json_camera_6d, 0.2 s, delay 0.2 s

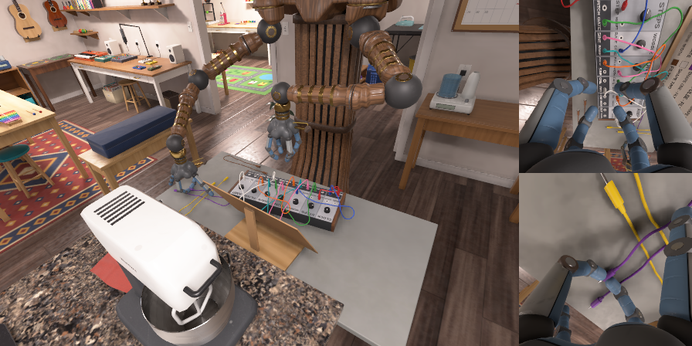R -364 88 1415, 10 80 59, -43 57 -70, 5, tips 0 -11 163, 138 0 165, 0 13 163, -132 0 168. L 110 -84 1204, 9 80 59, 30 54 -78, 52, tips 0 36 179, 36 0 179, 0 -36 179, -36 0 179. Base. Camera 879, -9 -80 -59
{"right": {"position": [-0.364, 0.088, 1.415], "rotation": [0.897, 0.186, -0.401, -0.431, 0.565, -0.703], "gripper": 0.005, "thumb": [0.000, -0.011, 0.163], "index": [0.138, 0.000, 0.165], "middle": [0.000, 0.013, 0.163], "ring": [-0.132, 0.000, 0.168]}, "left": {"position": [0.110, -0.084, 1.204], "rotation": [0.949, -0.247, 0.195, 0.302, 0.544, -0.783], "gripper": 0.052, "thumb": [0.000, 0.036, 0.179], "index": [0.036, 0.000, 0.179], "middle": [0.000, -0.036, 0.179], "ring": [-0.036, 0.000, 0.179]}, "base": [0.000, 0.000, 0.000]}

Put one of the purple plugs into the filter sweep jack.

{"right": {"position": [-0.366, 0.072, 1.403], "rotation": [0.893, 0.189, -0.408, -0.439, 0.565, -0.699], "gripper": 0.000, "thumb": [0.000, 0.012, 0.140], "index": [0.131, 0.000, 0.170], "middle": [0.000, -0.020, 0.128], "ring": [-0.120, 0.000, 0.175]}, "left": {"position": [0.110, -0.084, 1.204], "rotation": [0.949, -0.247, 0.195, 0.302, 0.544, -0.783], "gripper": 0.052, "thumb": [0.000, 0.036, 0.179], "index": [0.036, 0.000, 0.179], "middle": [0.000, -0.037, 0.179], "ring": [-0.037, 0.000, 0.179]}, "base": [0.000, 0.000, 0.000]}
